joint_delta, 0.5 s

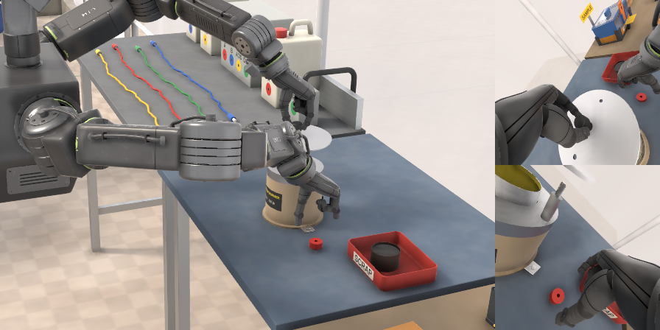R joints 111 55 -124 108 60 -50 67, 564 -247 71, 0 1 -100, 100 1 0, 48, tips 12 -3 105, 12 80 105, 5 36 62, -8 34 54, -18 33 49. L joints 120 5 -114 77 100 -48 44, 581 -99 210, -1 -1 -100, -87 50 0, 8, tips 13 -25 104, 13 -53 105, 6 -38 53, -9 -36 47, -18 -35 43. Torso joints 679. Base. Camera -125 -1529 836, 35 84 -41, 93 -37 2

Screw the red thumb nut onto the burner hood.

R438504519491444513523499t500500500i500501500m500500500r500500501l500501500 L492497491509483515519492t501485495i502515494m500500500r500500500l500500500 B500500500
